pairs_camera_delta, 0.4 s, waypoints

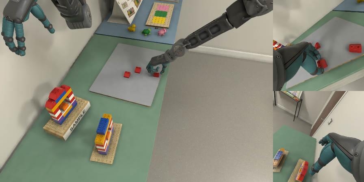R -288 -147 550, 0 64 77, -47 68 -56, 96, tips 15 -12 123, 21 106 124, 4 106 125, -13 107 122. L 114 -110 1085, 0 65 76, 98 17 -15, 39, tips 15 -20 124, 24 -73 125, 6 -73 125, -10 -40 66. Base. Camera 800, 0 -64 -77

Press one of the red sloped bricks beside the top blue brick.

R: position x=+0 y=+0 z=+0 | L: position x=+0 y=+8 z=+9 rotation rx=-0.1 ry=-0.1 rz=-0.1 grip=-8 thumb thumb_x=+0 thumb_y=-4 thumb_z=+0 index index_x=+0 index_y=+4 index_z=+0 middle middle_x=+0 middle_y=+4 middle_z=+0 ring ring_x=+0 ring_y=+0 ring_z=-1 | base forward=+0 left=+0 turn_left=+0.0
